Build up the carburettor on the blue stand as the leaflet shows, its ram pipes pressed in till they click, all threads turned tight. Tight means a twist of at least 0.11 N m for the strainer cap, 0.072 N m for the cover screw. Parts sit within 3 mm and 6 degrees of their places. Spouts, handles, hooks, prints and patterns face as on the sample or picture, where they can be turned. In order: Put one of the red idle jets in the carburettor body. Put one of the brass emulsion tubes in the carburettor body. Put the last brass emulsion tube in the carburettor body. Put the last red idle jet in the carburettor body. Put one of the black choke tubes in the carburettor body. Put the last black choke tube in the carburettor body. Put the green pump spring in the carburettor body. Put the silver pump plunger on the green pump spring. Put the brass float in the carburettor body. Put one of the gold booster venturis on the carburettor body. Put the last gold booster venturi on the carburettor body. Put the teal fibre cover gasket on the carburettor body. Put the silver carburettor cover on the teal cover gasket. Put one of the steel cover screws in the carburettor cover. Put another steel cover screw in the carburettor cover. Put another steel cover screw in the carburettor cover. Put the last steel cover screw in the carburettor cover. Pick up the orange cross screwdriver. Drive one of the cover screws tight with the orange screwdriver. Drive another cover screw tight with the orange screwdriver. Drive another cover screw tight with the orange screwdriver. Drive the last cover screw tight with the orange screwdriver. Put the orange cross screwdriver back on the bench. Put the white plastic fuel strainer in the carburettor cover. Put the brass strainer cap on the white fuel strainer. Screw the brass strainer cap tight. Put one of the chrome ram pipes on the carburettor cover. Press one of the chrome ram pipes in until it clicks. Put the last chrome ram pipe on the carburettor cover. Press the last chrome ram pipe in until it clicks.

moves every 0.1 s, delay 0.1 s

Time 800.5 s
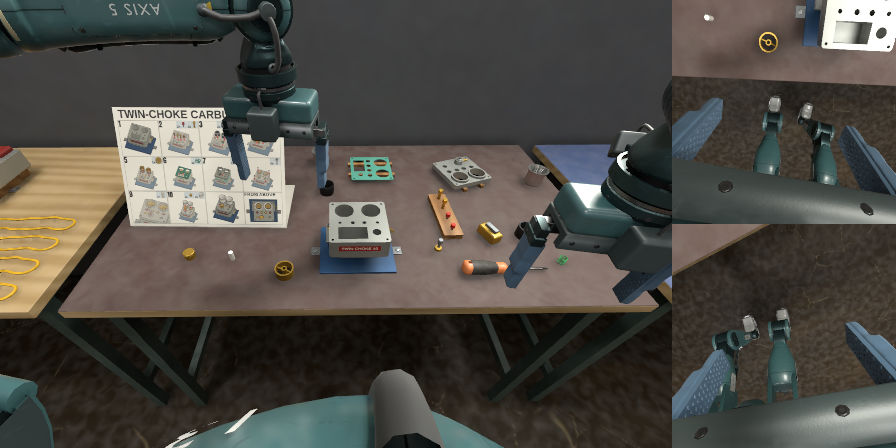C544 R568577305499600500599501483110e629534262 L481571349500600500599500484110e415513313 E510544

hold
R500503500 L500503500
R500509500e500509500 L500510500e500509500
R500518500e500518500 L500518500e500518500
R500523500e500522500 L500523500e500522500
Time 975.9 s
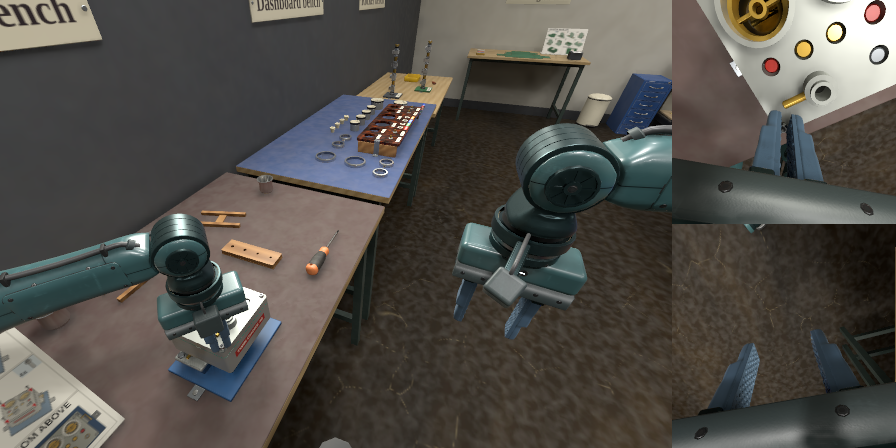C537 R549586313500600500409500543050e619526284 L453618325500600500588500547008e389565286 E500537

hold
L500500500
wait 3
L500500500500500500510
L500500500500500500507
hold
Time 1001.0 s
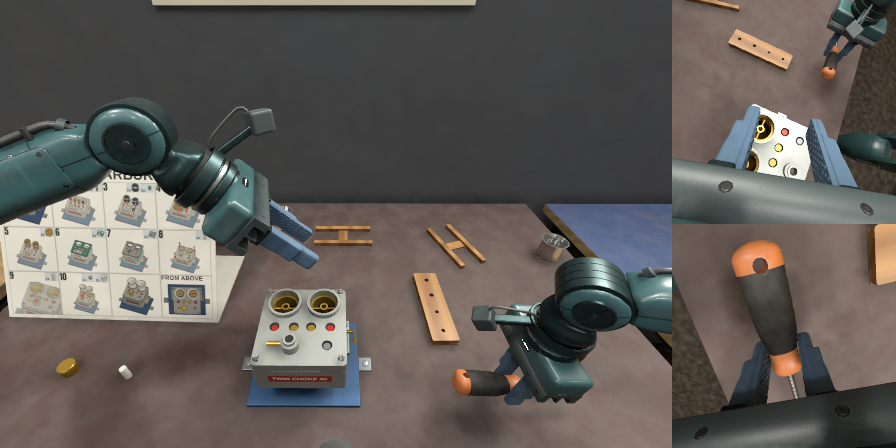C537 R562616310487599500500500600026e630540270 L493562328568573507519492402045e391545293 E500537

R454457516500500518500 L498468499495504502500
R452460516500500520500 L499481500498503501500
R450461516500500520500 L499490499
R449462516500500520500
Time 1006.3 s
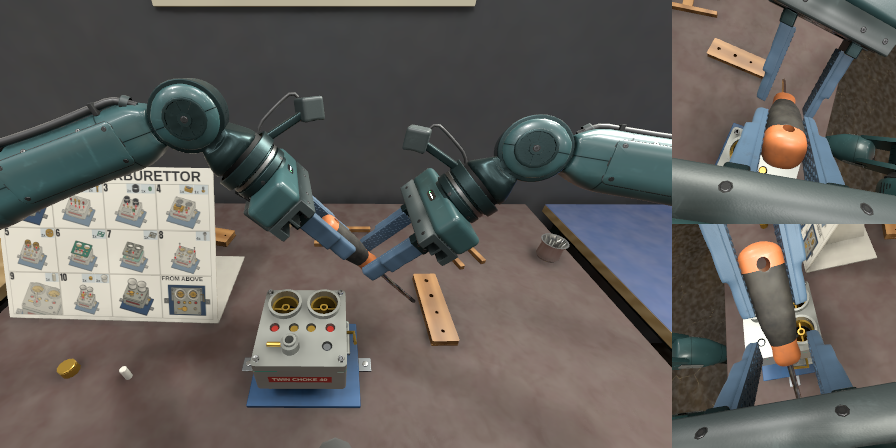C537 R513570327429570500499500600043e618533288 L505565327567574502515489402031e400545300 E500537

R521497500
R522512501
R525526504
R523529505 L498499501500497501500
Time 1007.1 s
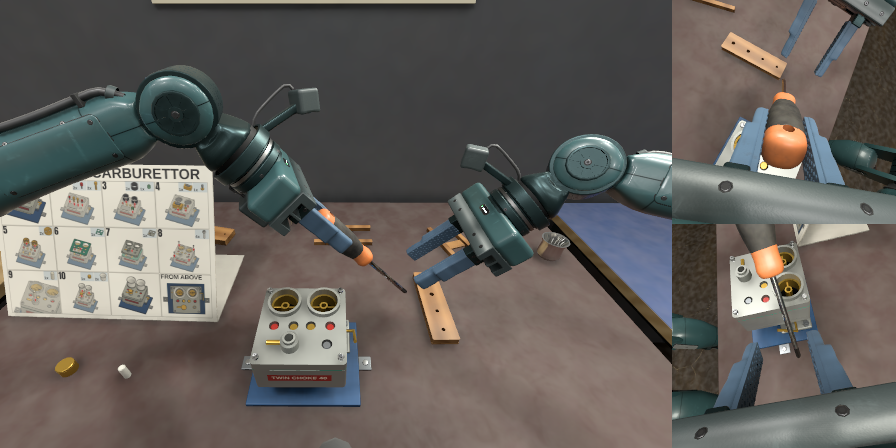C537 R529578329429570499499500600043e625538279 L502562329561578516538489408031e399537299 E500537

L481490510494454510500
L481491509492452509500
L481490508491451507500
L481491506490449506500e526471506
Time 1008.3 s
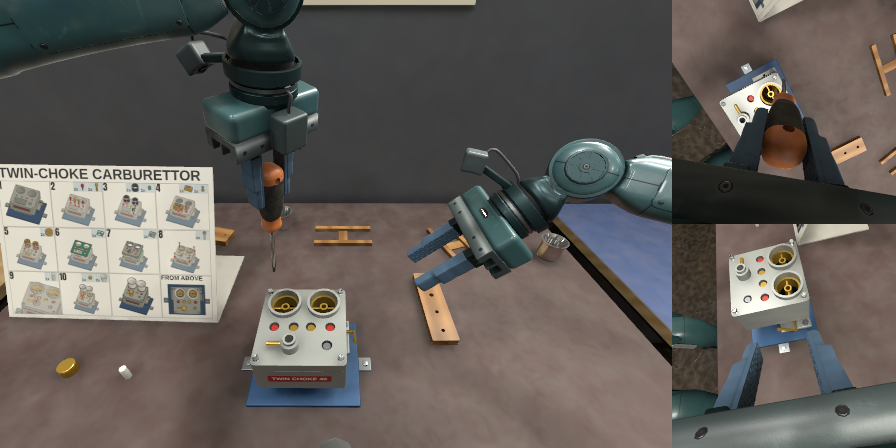C537 R529579329429570499499500600043e625540279 L478553337490599508547497588031e416511301 E500537

L489508504496460491500
L493510503498471493500
L497509501499485497500
L500506500500494499500
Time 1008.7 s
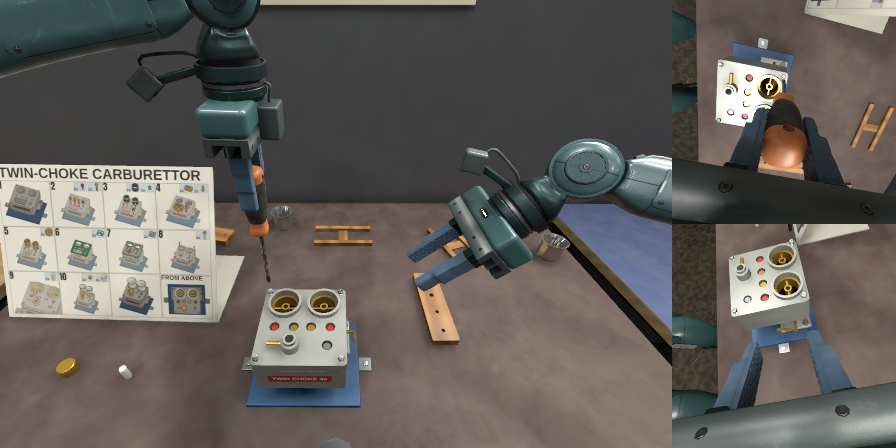C537 R529579329429570499499500600043e625540279 L474556338499600500496500600031e411514300 E500537

hold
L500500500
hold
hold
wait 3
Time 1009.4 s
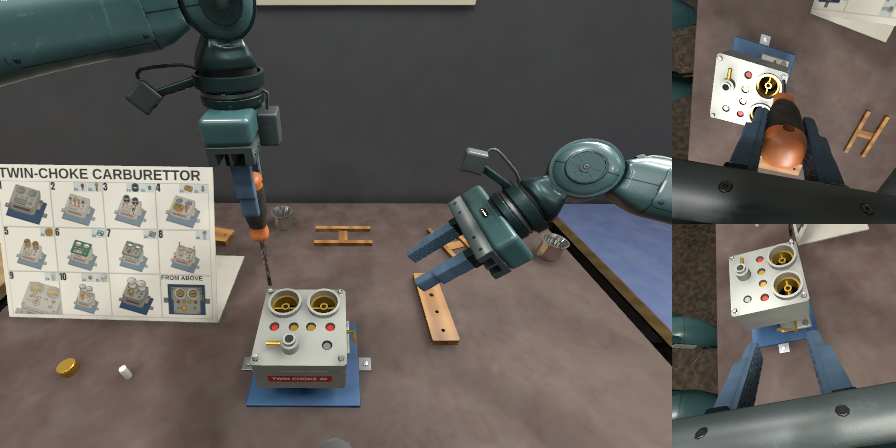C537 R529579329429570499499500600043e625540279 L474557338500600500493500600031e410514300 E500537

R499499500
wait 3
L499501500
L499503499
L499505499
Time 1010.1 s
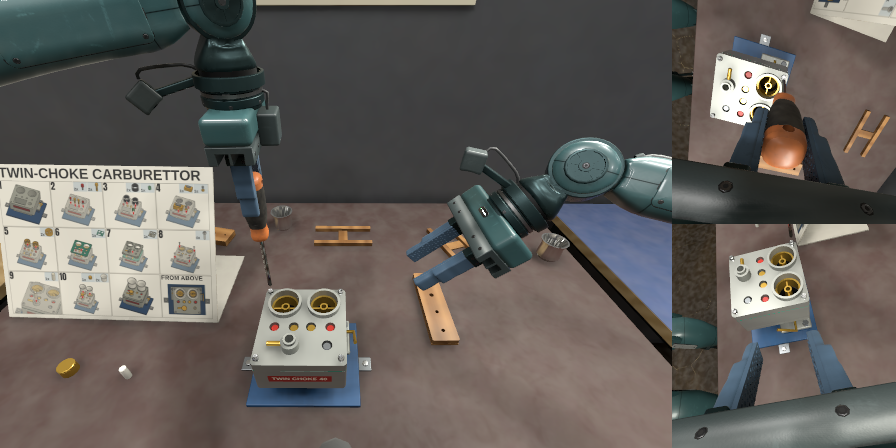C537 R529579329429570499499500600043e625539279 L474558338500600500493500600031e410514300 E500537

L500505500
L500506501
L500507500500504500500
L500505500500524500500
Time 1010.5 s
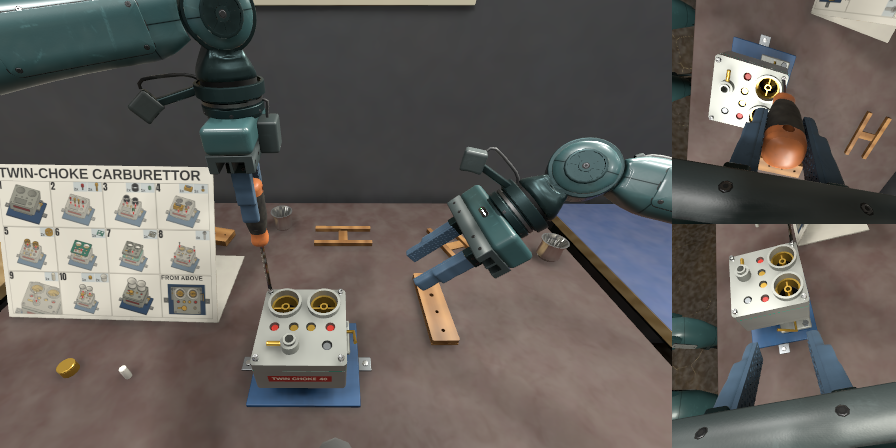C537 R529579329429570499499500600043e625539279 L474560338500600500494500600031e410515300 E500537

L500503501500547500500
R500501500 L500503501500558500500e499508503
L500503501500559500500
L500503501500559500500
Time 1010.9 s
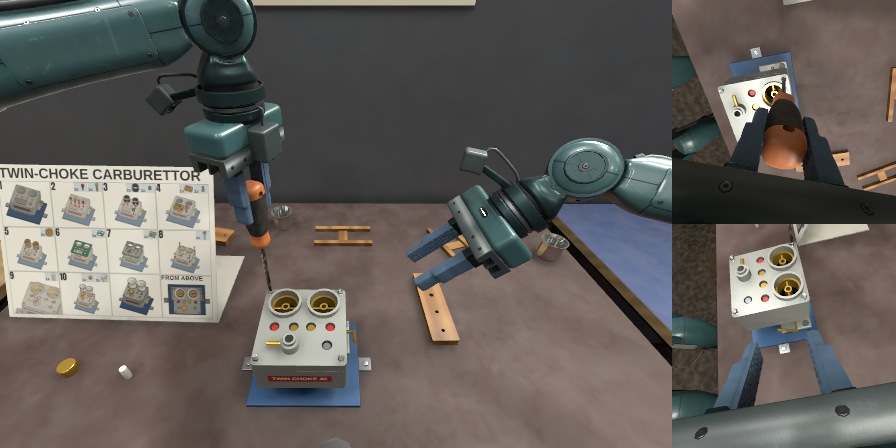C537 R529579329429570499499500600043e625540279 L474561338500600500559500581031e409519302 E500537

L500503501500559500500e500509503
L501503501500559500500
L501503501500560500500
L501503501500560500500e501508503
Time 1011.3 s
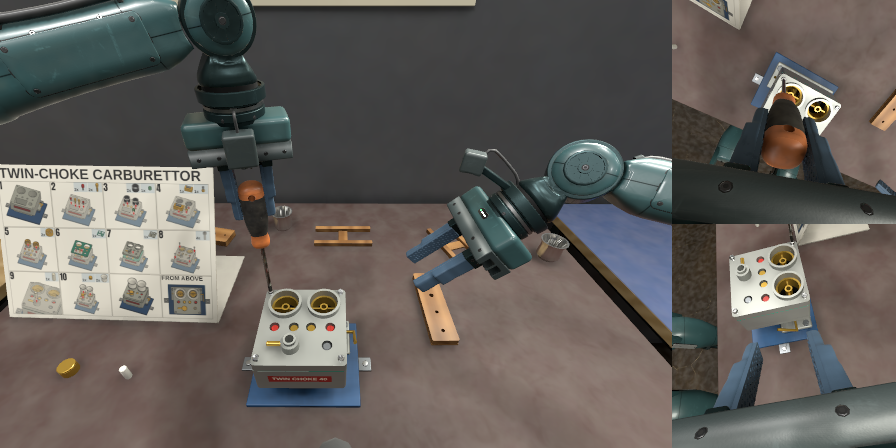C537 R529579329429570499499500600043e625540279 L474561338500600500600500504031e410523303 E500537

L501503501500559500500
L501503500500560500500e499506501
L501503500500560500500e500500500
L500503500500559500500e499498499
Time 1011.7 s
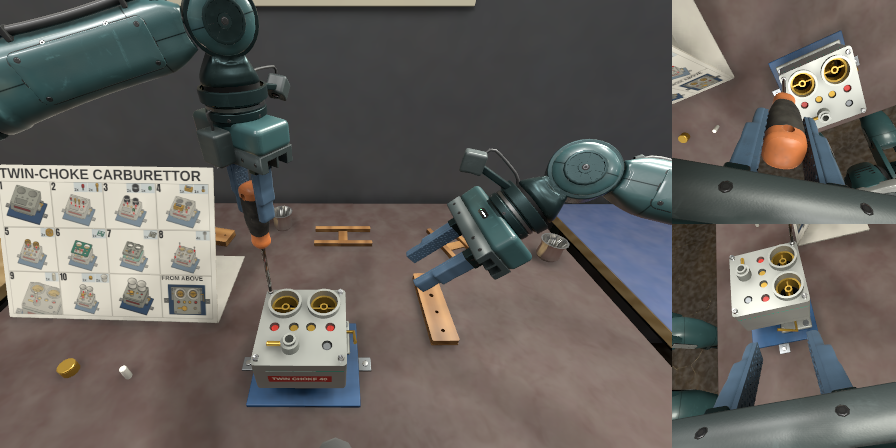C537 R529579329429570500499500600043e625539279 L474561338500600500566500424031e410524304 E500537

L500503500500559500500
L500503500500560500500e499506501
L500503500500559500500e499499499
L500503500500559500500e498496498
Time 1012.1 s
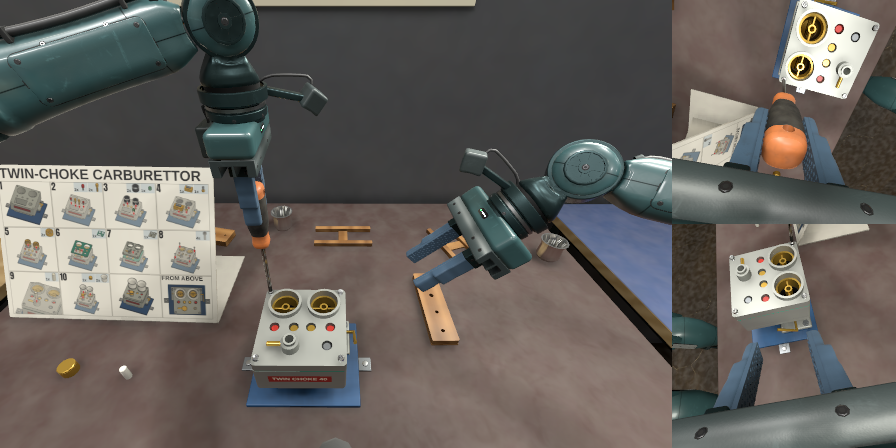C537 R529579329429570499499500600043e625540279 L474561338500600500482500402031e410524304 E500537

L500503500500560500500
L500503500500560500500e499506501
L500503500500560500500e498501499
L499503500500560499500e498497498
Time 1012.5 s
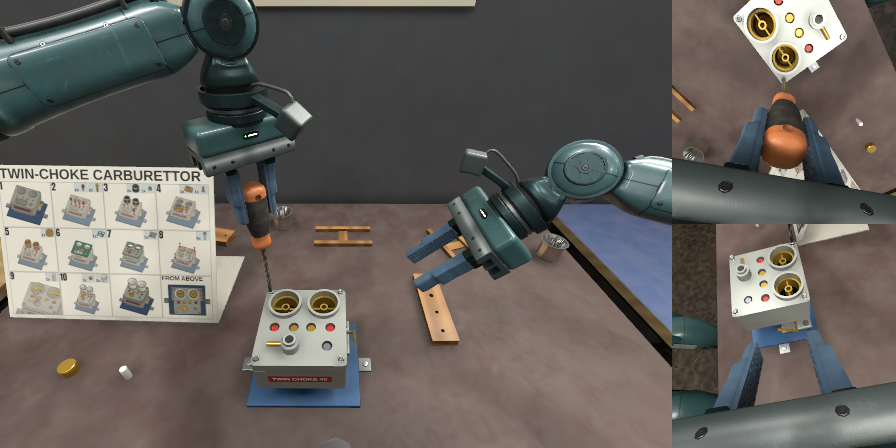C537 R529579329429570499499500600043e625540279 L474561338500600500412499452031e410524304 E500537

L499503500500559499500
L500503500500556500500e499505501
L500502500500549500500
L500499500500531500500
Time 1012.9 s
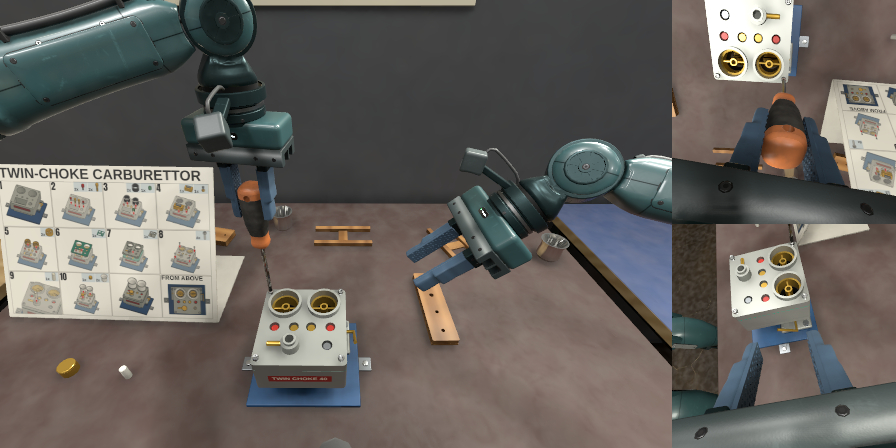C537 R529579329429570500499500600043e625540279 L474561338500600500406500535031e410525304 E500537

L500496500500507499500
L500495500500477499500e499484495
L501497500500453500500e499479493
L501499500500443500500
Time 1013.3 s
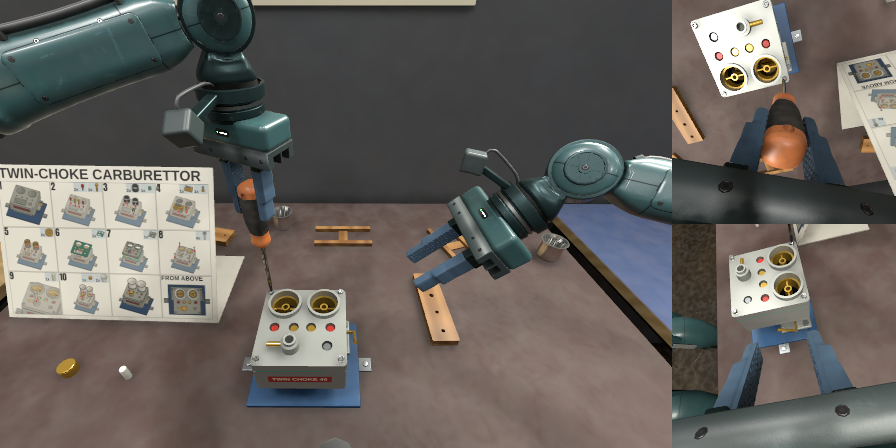C537 R529579329429570499499500600043e625540279 L474560338500600500404500527031e410521302 E500537

L501500500500442500500
L500499501500442500500e501490497
L500500500500442500500
L501500500500441500500e501490496
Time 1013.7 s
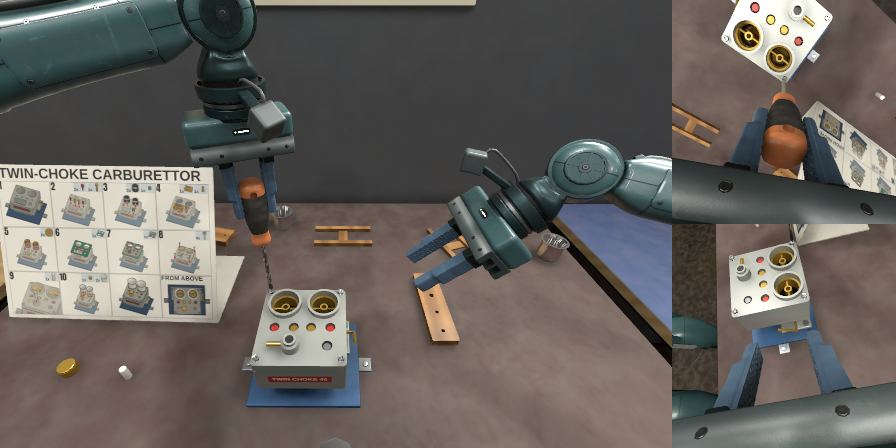C537 R529579329429570499499500600043e625540279 L474560338500600500418500443031e410517301 E500537

L500500501499441500500
L500499501500441500500
L500500500500442500500e501489496
L500500500500441500500
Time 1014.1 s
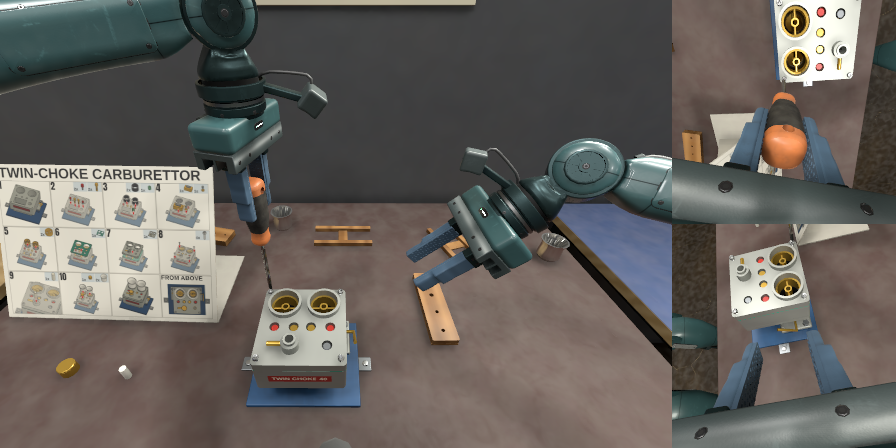C537 R529579329429570499499500600043e625539279 L474560338500600500494500400031e410513300 E500537

L500499501500441500500
L500500501500441500500e502491496
L499500501500441500500
L499499500500441500500
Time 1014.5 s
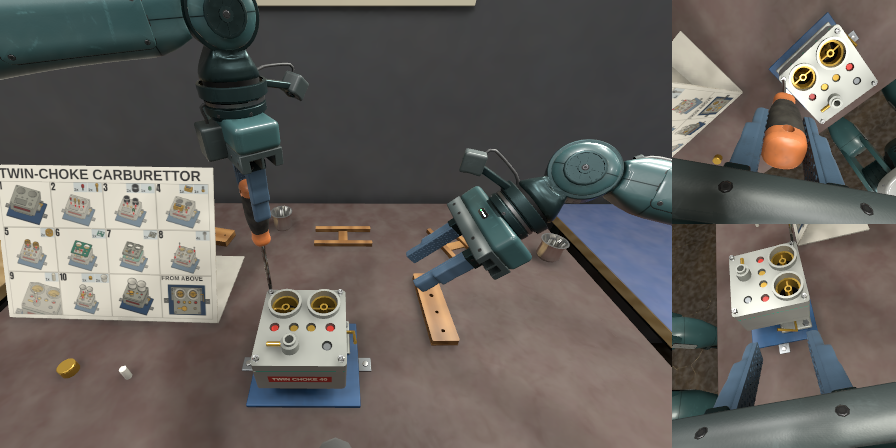C537 R529579329429570499499500600043e625540279 L474560338500600500574500433031e411509298 E500537

L499499500500441500500
L499500500500442500500e502490495
L500500499500441500500
L500500499500441500500e503487493
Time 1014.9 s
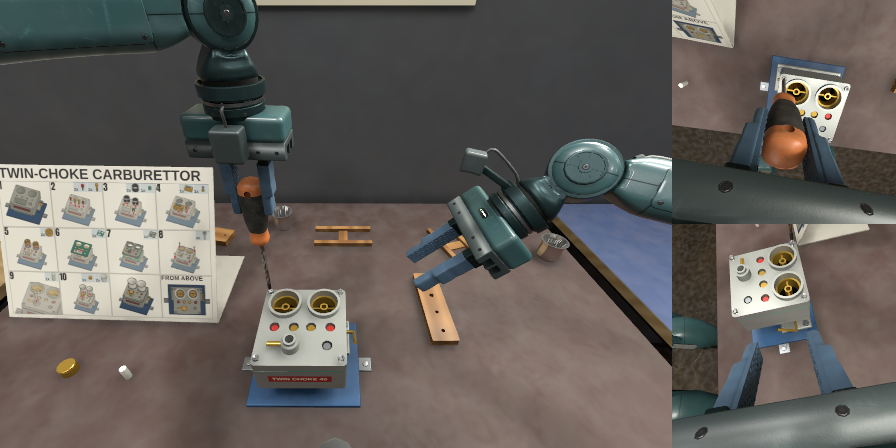C537 R529579329429570499499500600043e625540279 L474560339500600500599500515031e412505296 E500537

L499500499500443500500
L499500500500454500500
L500500500500467500500
L500503500500482500500e502495498
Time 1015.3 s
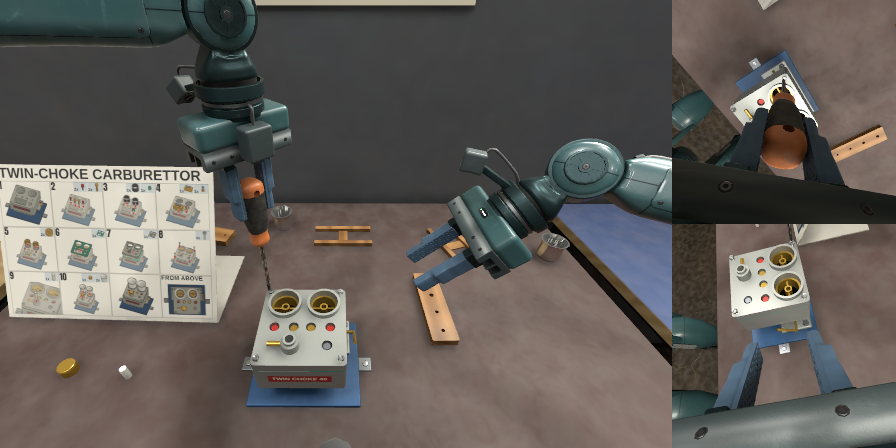C537 R529579329429570499499500600043e625540279 L474560338500600500560500580031e413501294 E500537

L500507500
hold
L500504500500500500500
hold
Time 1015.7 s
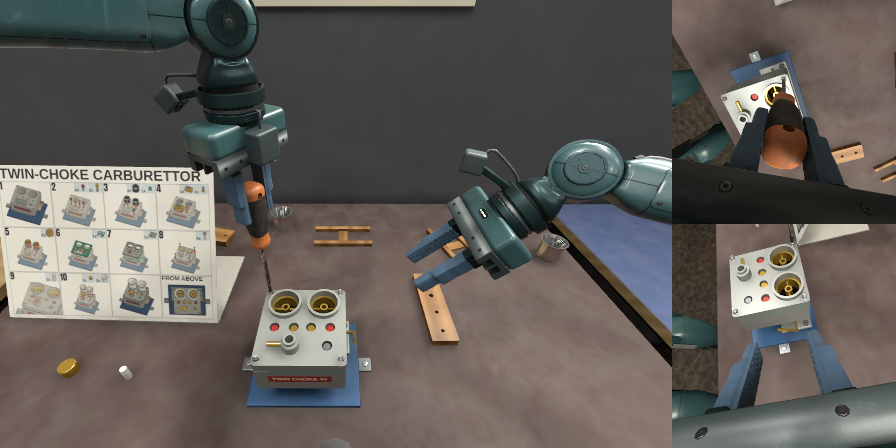C537 R529579329429570500499500600043e625540279 L474561338500600500551500586031e413501294 E500537

hold
L500504500500525500500
L500504500500550500500e495513506
L500504501499559500500e495513506
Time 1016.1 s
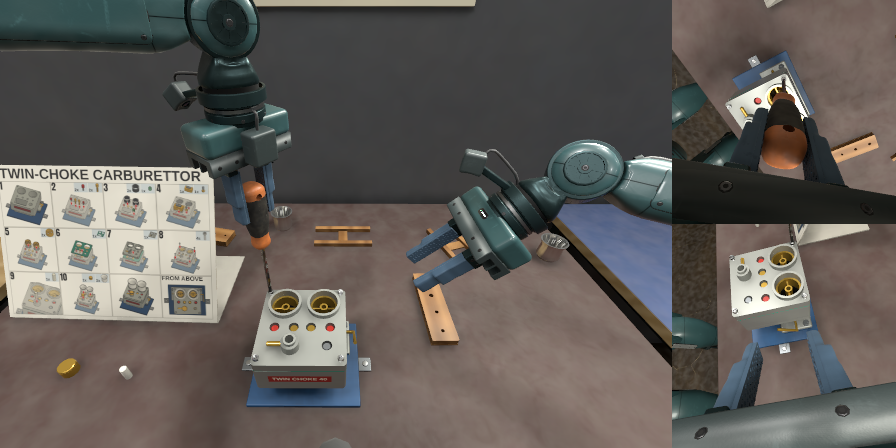C537 R529579329429570499499500600043e625540279 L474561338500600501578500562031e413503295 E500537

L500504501499561500500e496513506
L500504501499560500500e496514506
L500504500500559500500e496514506
L500504500500559500500e496513506
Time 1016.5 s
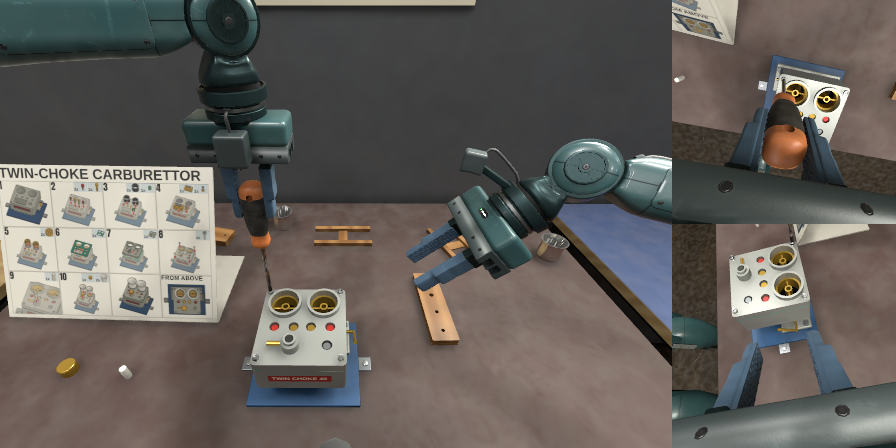C537 R529579329429570500499500600043e625540279 L474561338500600500597500477031e411508298 E500537

L500503500499559500500e497512505
L500503501499560500500
L500503500500560500500e498512505
L500503500500560500500
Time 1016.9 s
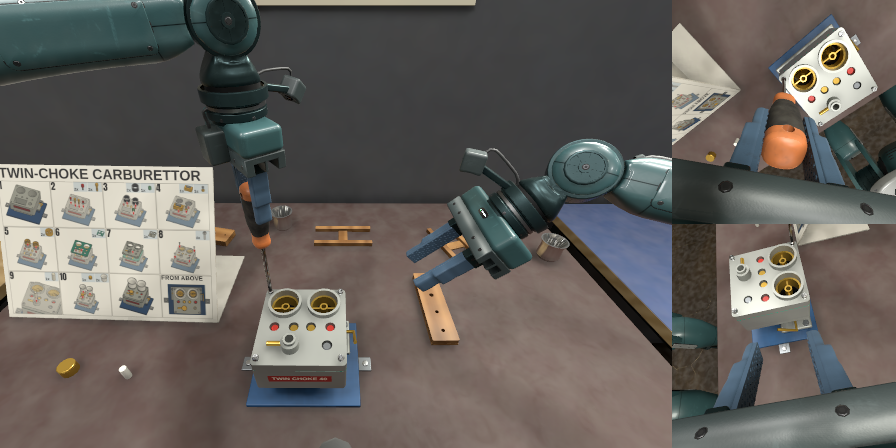C537 R529579329429570499499500600043e625540279 L474561338500600500543500410031e410513300 E500537

L500503500500560500500e498511504
L500503500500560500500
L499503500500559499500e497511503
L499503500500560499500
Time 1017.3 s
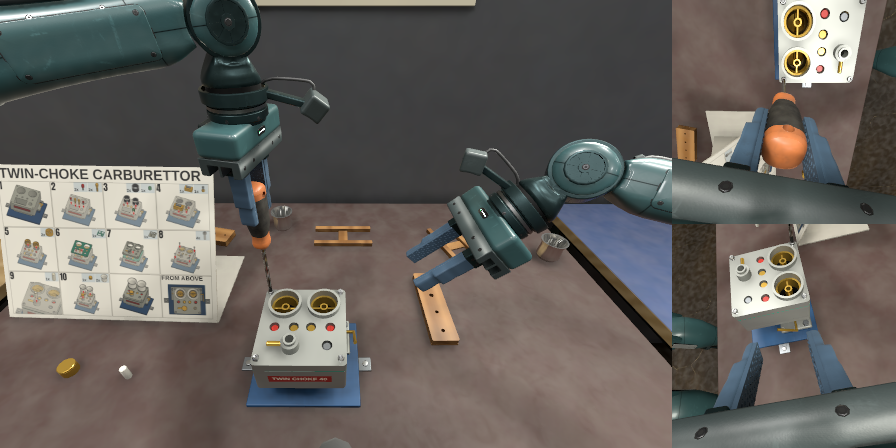C537 R529579329429570500499500600043e625540279 L474561338500600500457500410031e410517301 E500537

L499503500500560500500e498509502
L500503500500560500500
L499503500500560500500e498509502
L499503500500560499500
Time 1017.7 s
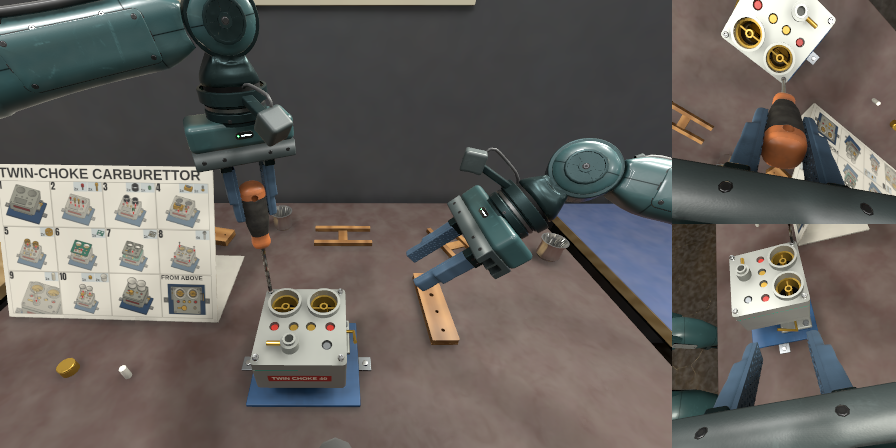C537 R529579329429570500499500600043e625539279 L474561338499600500402499478031e410520302 E500537

L499503500500558499500e498509502
L499503500500548500500
L500503500500534500500
L500499500500519500500
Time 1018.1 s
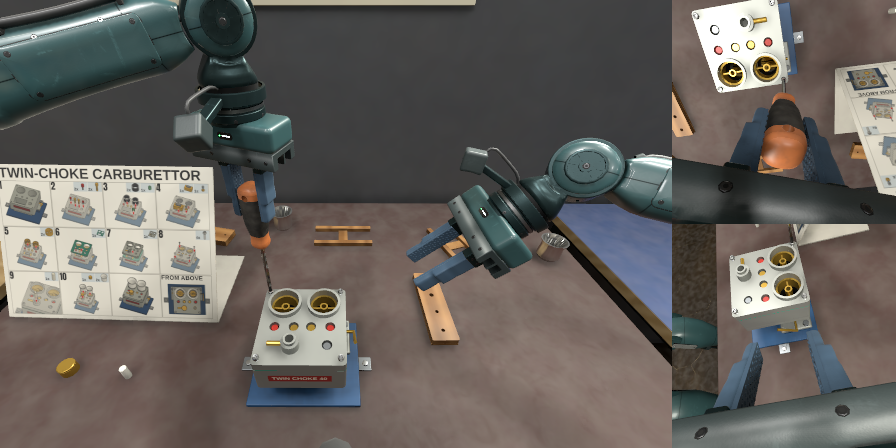C537 R529579329429570500499500600043e625539279 L474561338500600500411500546031e410523303 E500537

L500496500500503499500
L500495500500477499500e500493498
L500497500500453500500e500490497
L501500500500443500500
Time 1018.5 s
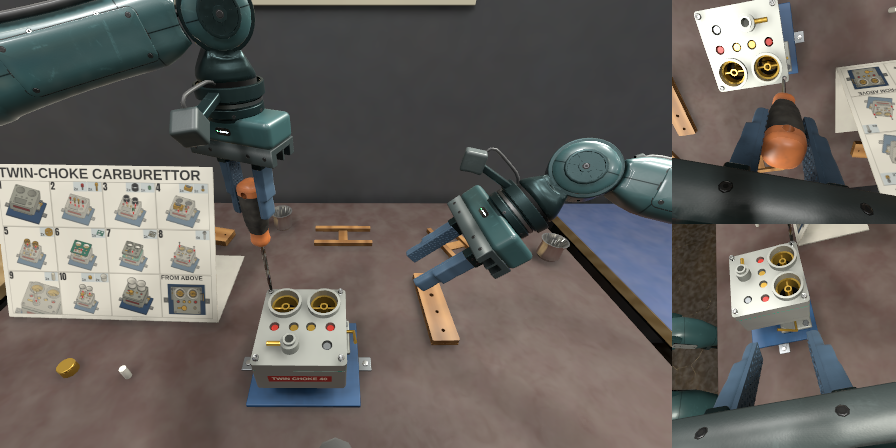C537 R529579329429570499499500600043e625539279 L474560338500600500401500517031e410521303 E500537

L501500501500442500500
L500500501500442500500e501490497
L500499500500441500500
L500499500500441500500
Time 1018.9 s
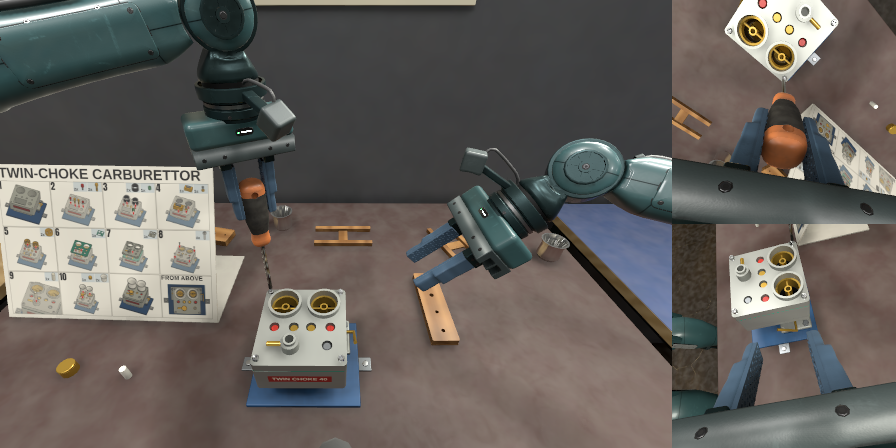C537 R529579329429570499499500600043e625539279 L474560338500600500425500434031e410518301 E500537

L500500501500441500500e501491497
L500500501499441500500
L501500500500441500500e501490496
L500500500500441500500
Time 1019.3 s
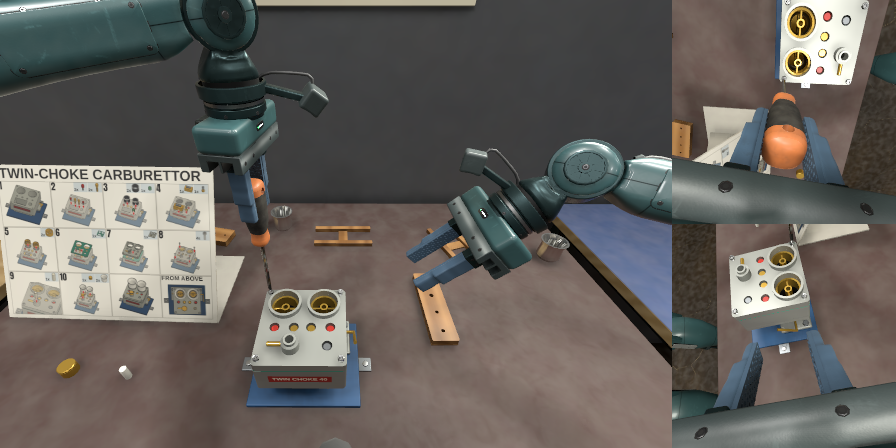C537 R529579329429570499499500600043e625540279 L474560338500600500505500400031e410514300 E500537

L500499501500442500500e501489495
L499500501500441500500
L500500500500442500500
L499500500500442500500e502489495
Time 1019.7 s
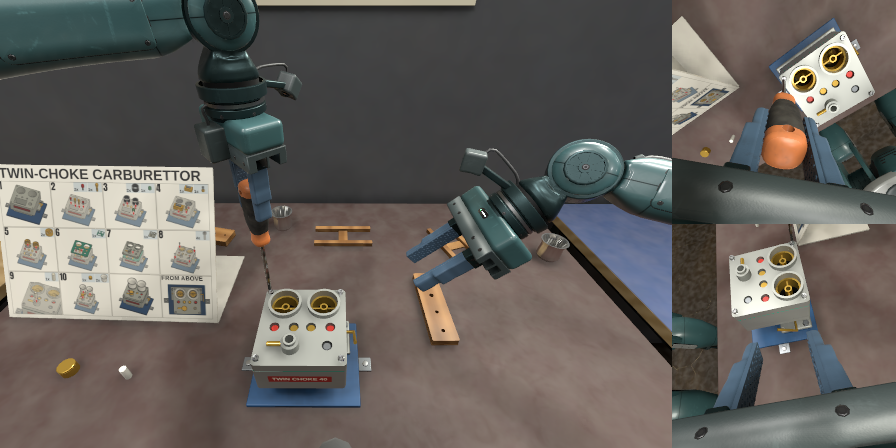C537 R529579329429570499499500600043e625540279 L474560338500600500581500442031e411510298 E500537

L499500500500441500500
L499499500500442500500e503487494
L500500500500442500500
L500500500500441500500
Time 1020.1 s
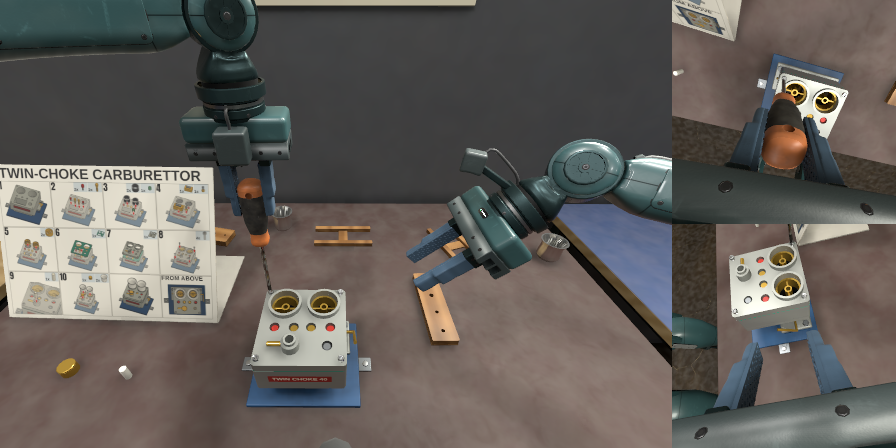C537 R529579329429570499499500600043e625540279 L474560338500600500596500527031e412504296 E500537

L499500499500444500500e504488493
L499499499500453500500
L500500499500466500500
L500504500500482500500
